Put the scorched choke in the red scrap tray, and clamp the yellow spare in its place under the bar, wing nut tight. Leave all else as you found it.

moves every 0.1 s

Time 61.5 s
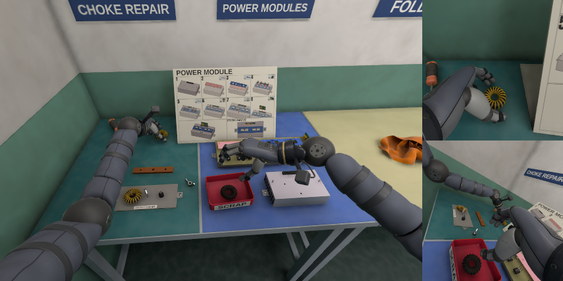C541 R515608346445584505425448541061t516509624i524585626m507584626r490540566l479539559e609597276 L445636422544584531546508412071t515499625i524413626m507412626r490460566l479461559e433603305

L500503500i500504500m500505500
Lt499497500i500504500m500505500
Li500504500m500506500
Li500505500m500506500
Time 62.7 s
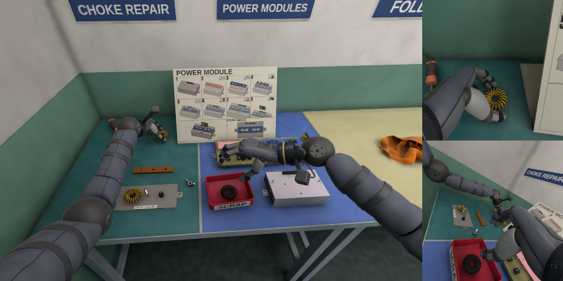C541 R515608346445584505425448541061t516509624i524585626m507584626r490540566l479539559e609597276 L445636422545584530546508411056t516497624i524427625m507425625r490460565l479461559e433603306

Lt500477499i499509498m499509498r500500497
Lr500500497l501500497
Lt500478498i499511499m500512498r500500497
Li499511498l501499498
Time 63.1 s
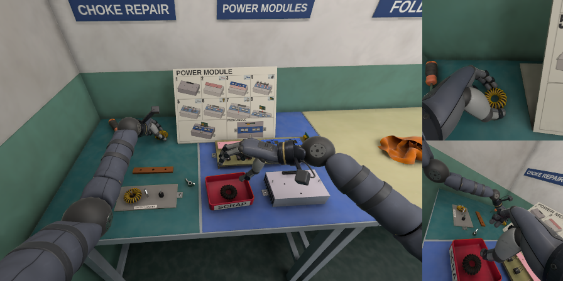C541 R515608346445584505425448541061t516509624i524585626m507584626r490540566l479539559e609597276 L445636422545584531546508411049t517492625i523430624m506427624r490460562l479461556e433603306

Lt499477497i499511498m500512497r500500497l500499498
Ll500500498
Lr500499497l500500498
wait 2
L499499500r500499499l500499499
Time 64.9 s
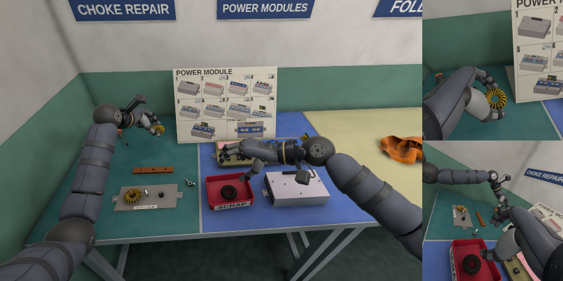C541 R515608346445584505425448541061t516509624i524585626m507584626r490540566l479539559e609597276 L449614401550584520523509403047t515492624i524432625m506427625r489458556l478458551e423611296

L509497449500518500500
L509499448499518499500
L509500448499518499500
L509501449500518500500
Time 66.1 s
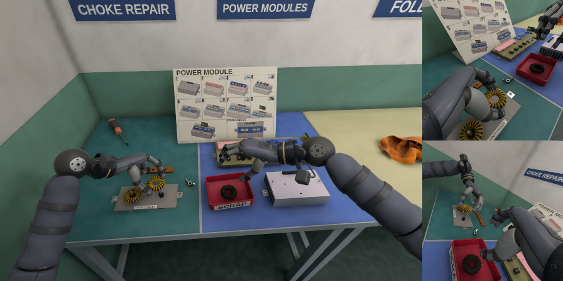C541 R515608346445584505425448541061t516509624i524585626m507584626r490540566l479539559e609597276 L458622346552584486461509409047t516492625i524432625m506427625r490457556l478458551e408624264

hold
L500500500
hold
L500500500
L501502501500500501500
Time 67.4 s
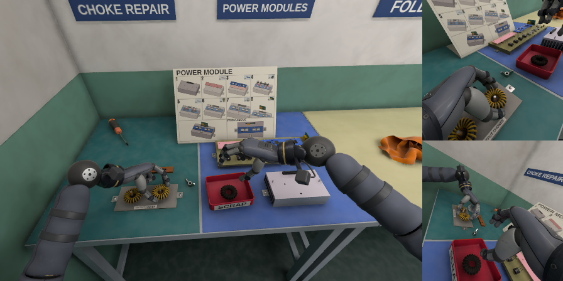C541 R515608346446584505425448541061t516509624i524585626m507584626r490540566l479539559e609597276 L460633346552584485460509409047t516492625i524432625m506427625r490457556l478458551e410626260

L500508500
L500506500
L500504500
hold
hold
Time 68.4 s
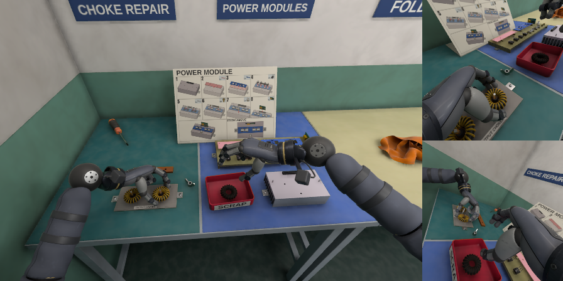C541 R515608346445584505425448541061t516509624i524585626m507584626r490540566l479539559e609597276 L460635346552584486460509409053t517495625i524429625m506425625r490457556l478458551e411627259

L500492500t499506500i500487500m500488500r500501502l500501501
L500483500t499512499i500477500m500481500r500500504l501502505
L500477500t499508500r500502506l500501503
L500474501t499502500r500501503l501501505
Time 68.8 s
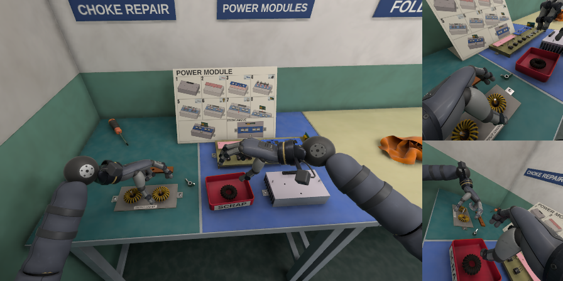C541 R515608346445584505425448541061t516509624i524585626m507584626r490540566l479539559e609597276 L460627346552584486460509409083t516505624i524407625m506407625r490459561l478460555e409626262

L500475501t499496500r500500502l501501504e499495513
L500481500r500500502e500497510
L500488499l500501502e500498506
L500494500r500500502l500500502
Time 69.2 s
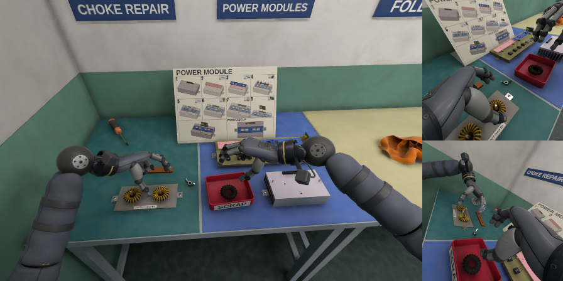C541 R515608346445584505425448541061t516509624i524585626m507584626r490540566l479539559e609597276 L460620346552584486460509409080t515501624i524406625m506406625r490459563l478461559e409624266

Lr500500502
Li499500500
Lr500501501
hold
Lt500501500i499498500m500506499
Lt500505500i497494500m499526491
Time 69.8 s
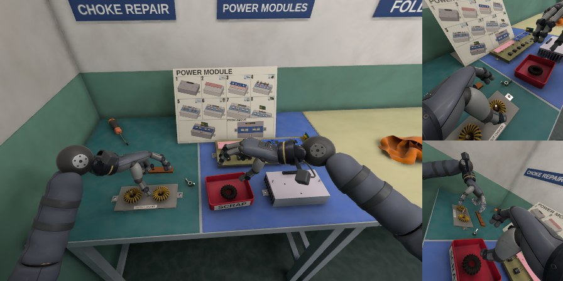C541 R515608346445584505425448541061t516509624i524585626m507584626r490540566l479539559e609597276 L460620346552584486460509409079t515501624i523404625m506410625r490460565l478461560e409624266

Lt500509500i494491500m499541474
Lt500509499i493491499m500540460r500500501
Lt500506499m501524461
Lm501509476
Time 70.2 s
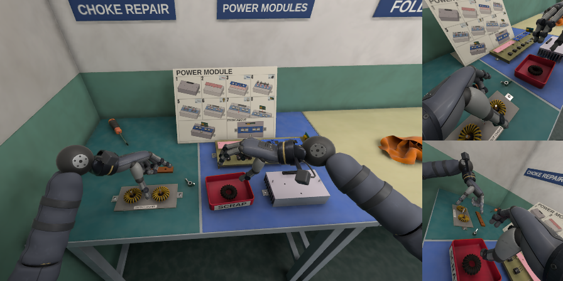C541 R515608346445584505425448541061t516509624i524585626m507584626r490540566l479539559e609597276 L460620346552584486460509409071t515512623i516396624m506456581r490460566l478461560e409624266

hold
Lm500500497
L500500500500500501500t500496501i499504501
L499500502500499502500t500489501i499512501m500500499
L497500505500498503500t500488501i500512501
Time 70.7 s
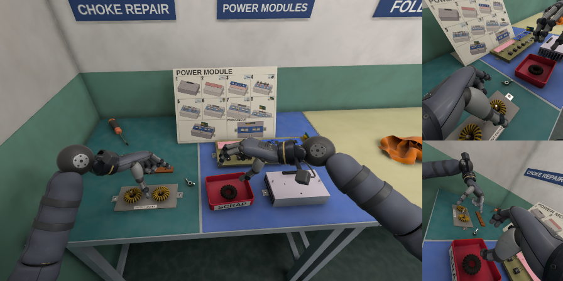C541 R515608346445584505425448541061t516509624i524585626m507584626r490540566l479539559e609597276 L460620347551585486461508408063t515507624i515402626m506456575r490460566l478461560e409624267

L495500509500495506500t500488498i500509498
L494501512500493508500t500490493i500509489
L493501516501492511500t500488486i501511482
L491501519501490513500t501489485i501509485
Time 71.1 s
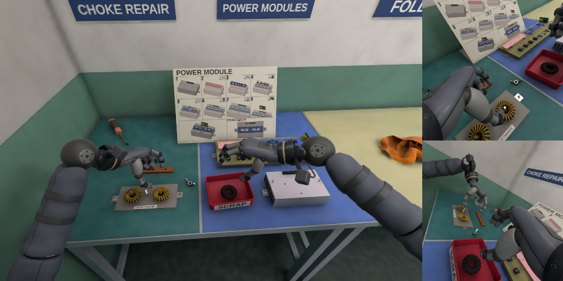C541 R515608346446584505425448541061t516509624i524585626m507584626r490540566l479539559e609597276 L457621352541591490469504405038t515491618i515419616m506456574r490460566l478461560e408622271

L490501520500489513500t500495491i500503492
L490501520500489513500t500497497i500501500
L491502520501489514500t500493499i501506500m500500498r500500498l501500498
L491504520501489514500t500498500i500502499m500500499r500500499l501500500
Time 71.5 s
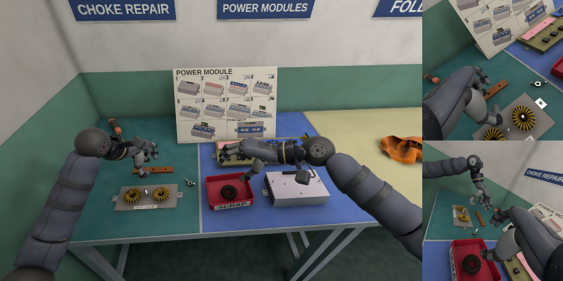C541 R515608346446584505425448541061t516509624i524585626m507584626r490540566l479539559e609597276 L453621360526596496482500402030t516485609i516422609m506456574r490460566l478461560e408618278

L491509520501490513500t500494499i501506497m500500498r500500498l500500498
L491514519501490512500t500502498i500497499m500500501r500500501l500500501
L492519516501491511500
L494521513501493509500
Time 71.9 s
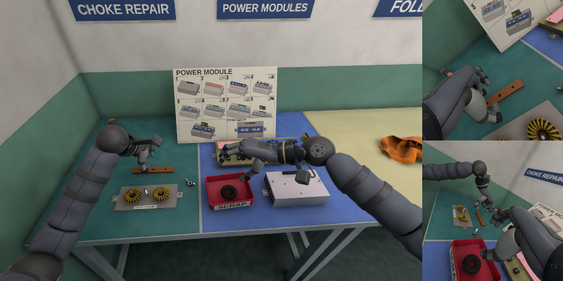C541 R515608346446584505425448541061t516509624i524585626m507584626r490540566l479539559e609597276 L447627370506600499500499400027t516482607i516424607m506456574r490460566l479461559e411616283

L497521508500496506500t500502500
L498518504500498503500
L499512502
L500506500
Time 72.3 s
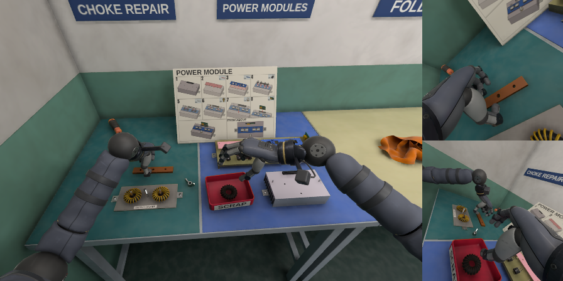C541 R515608346446584505425448541061t516509624i524585626m507584626r490540566l479539559e609597276 L446635372500600499504499400029t516484607i516423607m506456574r490460566l479461560e412617282

L500502500
hold
hold
L500503500t500496500i500504501
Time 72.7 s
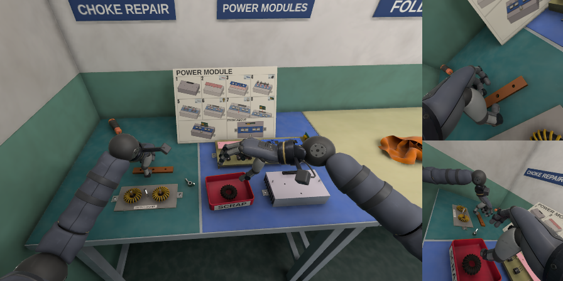C541 R515608346445584505425448541061t516509624i524585626m507584626r490540566l479539559e609597276 L446636372500600500504500400029t516484607i516423607m506456574r490460566l479461560e412618282

L500507499500501500500t500495500
L500510499500502500500i501505500
L500511500t501497500i501505500
L500510500t501498500i501505500
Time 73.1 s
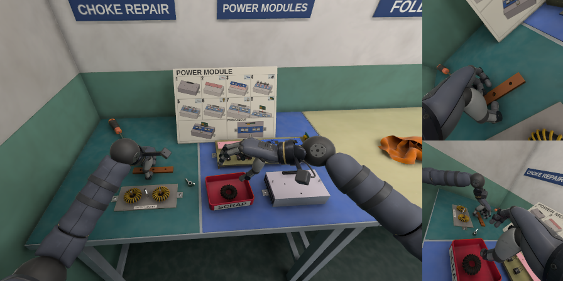C541 R515608346445584505425448541061t516509624i524585626m507584626r490540566l479539559e609597276 L446640372500600500502500400021t516479607i517429608m506456574r490460566l479461560e412619280

L500507500i500505500
Lt500498500i500505500
L500501499t500497499i500505500
Lt501496499i501505500
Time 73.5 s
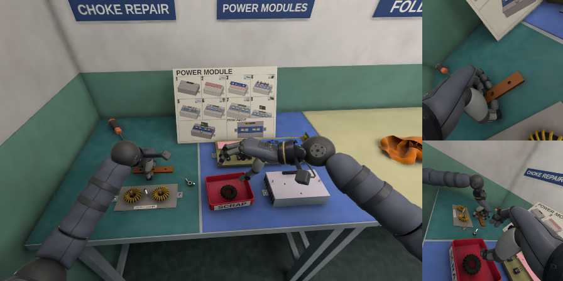C541 R515608346445584505425448541061t516509624i524585626m507584626r490540566l479539559e609597276 L446641372500600500502500400015t517475606i517435608m506456574r490460566l479461560e412619280

Lt501496500i501505500
Lt501496500i501505500
Lt500501500i500501500
Lt500499499i500502499m500500499r500500499l500500499
Lt500496498i501505497m500500497r500500497l501500497
Lt500495498
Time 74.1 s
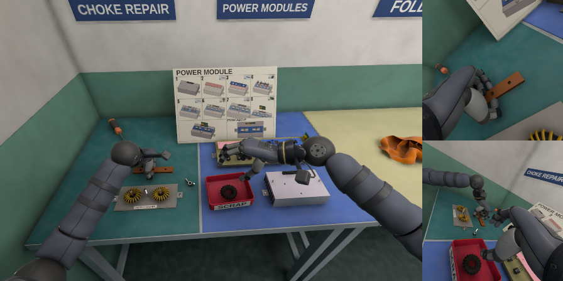C541 R515608346445584505425448541061t516509624i524585626m507584626r490540566l479539559e609597276 L446641372500600500502500400011t517473606i518437607m506456573r490460565l479461559e412619280

L500499500t500495498i501506498m500500497r500500497l501500497
L500497500m500500497r500500497l501500498
L500493500m500500497l500500498
L500488500i501507497m500500497r500500497l500500498
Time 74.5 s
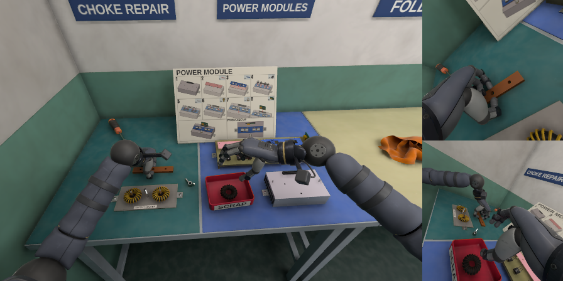C541 R515608346445584505425448541061t516509624i524585626m507584626r490540566l479539559e609597276 L446640372500600500502500400010t518471606i518436608m506456569r490460561l479461555e412619280

L500485501
L500483500m500500497r500499497l500499498
L500482497
L500481493m500500497r500499498l500499498
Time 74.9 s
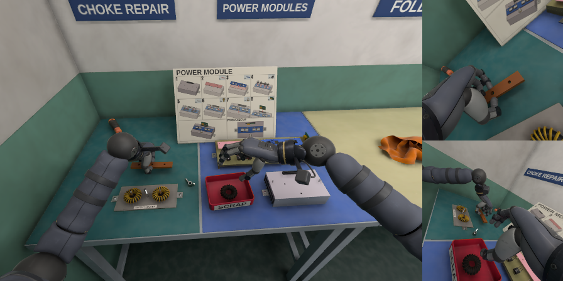C541 R515608346445584505425448541061t516509624i524585626m507584626r490540566l479539559e609597276 L446634372500600500502500400010t518471606i518436608m506456566r490459558l479460553e412617282

L501483486
L502485478500499500500
L502489470m500499499r500499499l500499499
L501493464500499500500
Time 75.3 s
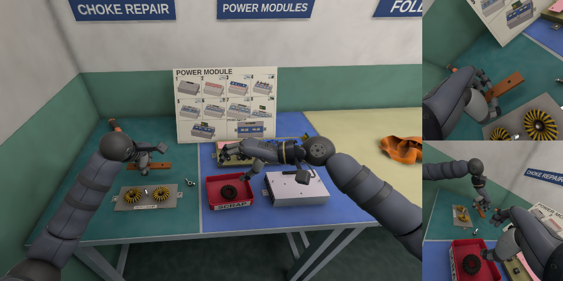C541 R515608346445584505425448541061t516509624i524585626m507584626r490540566l479539559e609597276 L447627363500600500503500400010t518471606i518436608m506456564r490459557l478459552e409618279

L501497463
L502500465499499500500r499499499
L502503472499498500500
L501504480
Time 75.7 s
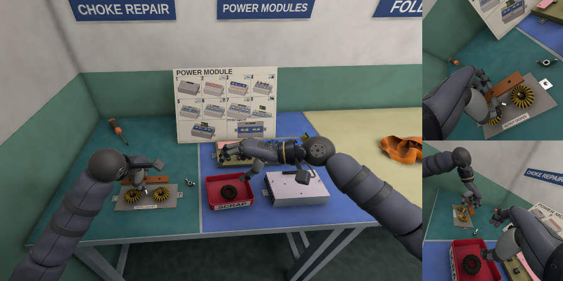C541 R515608346445584505425448541061t516509624i524585626m507584626r490540566l479539559e609597276 L447627348500600500505500400010t518471606i518436608m506455563r490458556l478458551e406621270

L500504488
L500503494
hold
hold
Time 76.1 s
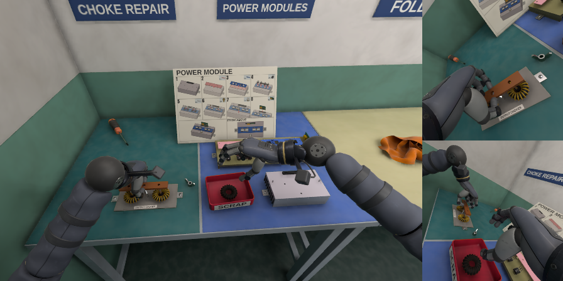C541 R515608346445584505425448541061t516509624i524585626m507584626r490540566l479539559e609597276 L447628344500600500505500400010t518471606i518436608m506455563r490457556l478458551e405622267

hold
L500501499
L500502499
L500504499
L501506499
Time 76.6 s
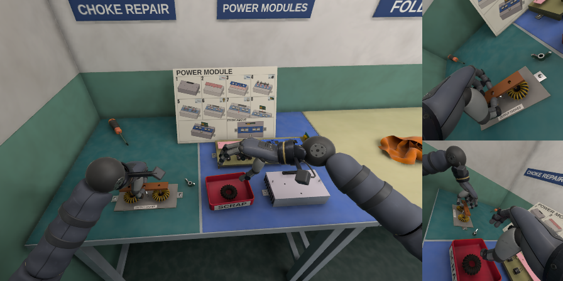C541 R515608346445584505425448541061t516509624i524585626m507584626r490540566l479539559e609597276 L447629344500600500505500400010t518471606i518436608m506455563r490457556l478458551e405622266

L501506499
L500506500
L500506500
L500506500
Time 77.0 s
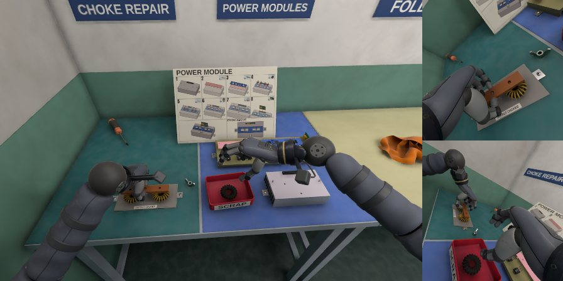C541 R515608346445584505425448541061t516509624i524585626m507584626r490540566l479539559e609597276 L448632344500600500505500400010t518471606i518436608m506455563r490457556l478458551e405623264

L500507500
L500507499
L500506499
L500504500
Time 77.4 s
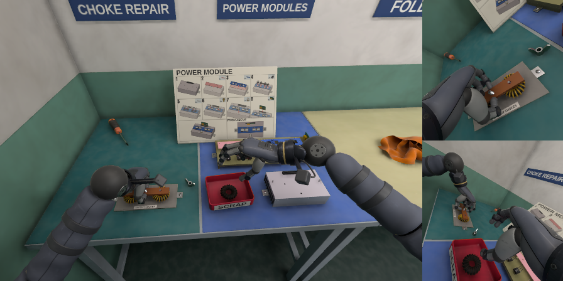C541 R515608346446584505425448541061t516509624i524585626m507584626r490540566l479539559e609597276 L448635344500600500505500400010t518471606i518436608m506455563r490457556l478458551e405623262

hold
hold
L500501500t500497499i501506498
Lt500499499i500502499
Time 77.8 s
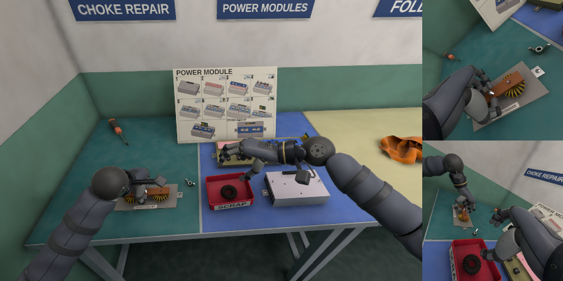C541 R515608346445584505425448541061t516509624i524585626m507584626r490540566l479539559e609597276 L448635344500600500505500400010t518471607i518436608m506455563r490457556l478458551e405623262

Lt500501500i500499500
L500499500t500503500i500498500
L500494500t500504500i500497500
L500488500t499505500i499496500
L500480500t497509500i498489499m500501505r500500503l501502502
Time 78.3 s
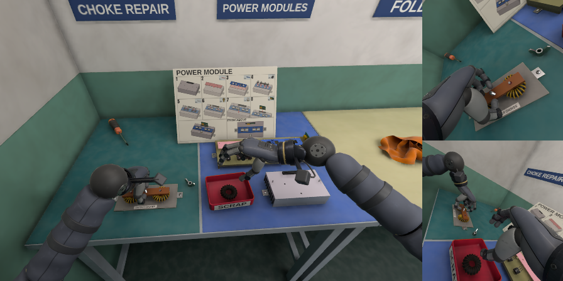C541 R515608346445584505425448541061t516509624i524585626m507584626r490540566l479539559e609597276 L448634344500600500505500400015t518474606i518434608m506455563r490457556l478458551e405623264

L500475500t498507500m500502507r500501504l501503503
L500478500t500505500m500501507r500502507l501502505
L500485500m500500506r500501504
L500492500r500500504l500500503
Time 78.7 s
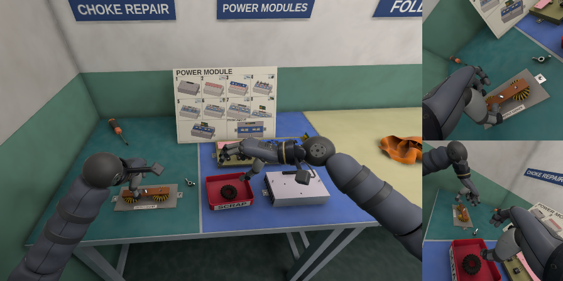C541 R515608346445584505425448541061t516509624i524585626m507584626r490540566l479539559e609597276 L447625344500600500505500400027t516482606i516423607m506457570r490459561l479461555e406621269

Lm500500503r500500502
Lr500500502l500500502
Lr500500502
Li500500501
Lt501502504i500497506m500500504l501500501
